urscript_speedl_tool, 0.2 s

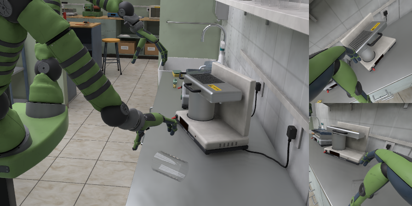R 8 487 989, 10 87 48, 87 -31 37, 118, tips 15 -28 141, 23 111 144, 6 111 144. L -21 322 1451, 0 100 0, -100 0 9, 118, tips 15 27 141, 23 -110 144, 6 -110 144. Camera 1484, 1 34 94, 100 -3 0

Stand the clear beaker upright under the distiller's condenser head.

speedl(in_tool([0.000, 0.024, -0.004, 0.31, -0.48, -0.45]), a=5) # right
rq_move(0) # right
set_thumb([0.000, 0.000, 0.000]) # right
set_index([0.000, 0.000, 0.000]) # right
set_middle([0.000, 0.000, 0.000]) # right
speedl(in_tool([0.000, 0.000, 0.000, 0.00, 0.00, 0.00]), a=5) # left
rq_move(0) # left
set_thumb([0.000, 0.000, 0.000]) # left
set_index([0.000, 0.000, 0.000]) # left
set_middle([0.000, 0.000, 0.000]) # left
